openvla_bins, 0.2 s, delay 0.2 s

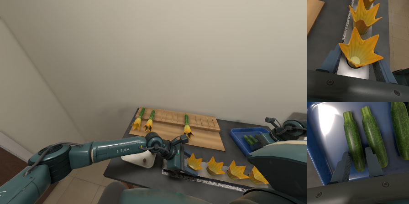R 539 236 534, -1 67 75, 100 -1 2, 29. L 168 266 433, 80 55 22, -19 59 -78, 56. Base. Head -18 37. Camera 537, 0 -80 -60

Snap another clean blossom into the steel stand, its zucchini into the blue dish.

128 128 128 128 128 128 68 128 128 128 128 128 128 130 128 128 128 128 128
